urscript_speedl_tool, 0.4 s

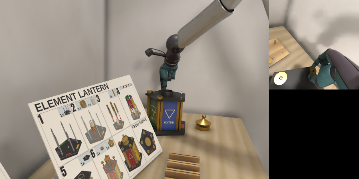R 141 291 1123, 0 100 0, -7 0 100, 8, tips 15 31 124, 16 63 125, 7 44 64, -10 41 57, -21 40 52. Base. Camera 1255, 1 26 97, 100 -3 0

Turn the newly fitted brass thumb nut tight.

speedl(in_tool([0.000, -0.002, 0.000, 0.00, 0.00, 0.51]), a=5)
rq_move(255)
set_thumb([0.000, 0.000, 0.000])
set_index([0.000, 0.000, 0.000])
set_middle([0.000, 0.003, 0.000])
set_ring([-0.002, 0.004, -0.003])
set_little([-0.002, 0.004, -0.004])
set_base([0.000, 0.000, 0.000])
